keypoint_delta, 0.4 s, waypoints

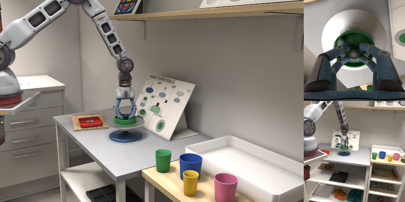R -126 414 1391, 0 100 0, 99 0 16, 24, tips 18 -20 146, 18 20 147, -18 20 146, -18 -20 147. Base. Camera 523, 0 24 97, 100 -1 0

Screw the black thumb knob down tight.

R500500500513500502487500498t500506500i500491500m500493500r500507500
